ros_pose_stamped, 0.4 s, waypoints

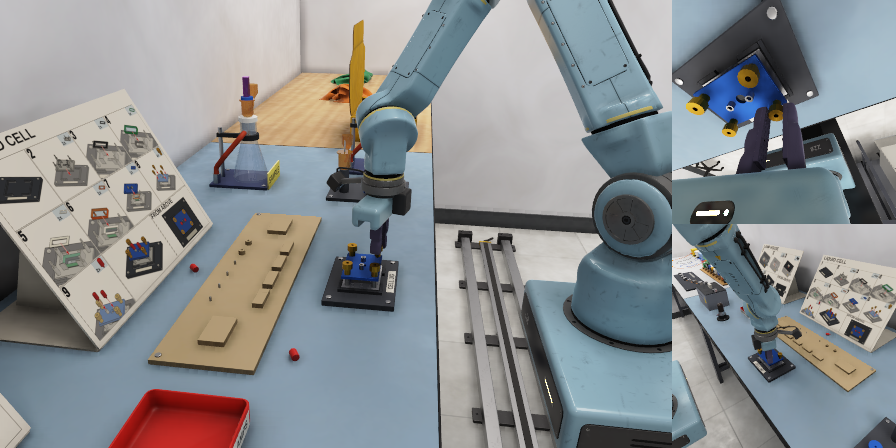R 427 -78 61, 1 0 -100, -28 -96 0, 15. Base. Camera 382 765 459, 13 -91 -40, -99 -14 1
pose: {position: {x: 0.4266, y: -0.0779, z: 0.0610}, orientation: {x: 0.990, y: -0.141, z: 0.004, w: 0.001}}
gripper: {position: 0.0149}
base: {forward: 0.0000, left: 0.0000, turn_left: 0.000}

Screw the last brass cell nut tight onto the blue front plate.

pose: {position: {x: 0.4228, y: -0.0742, z: 0.0599}, orientation: {x: 0.882, y: -0.470, z: 0.003, w: 0.002}}
gripper: {position: 0.0051}
base: {forward: 0.0001, left: -0.0004, turn_left: 0.000}
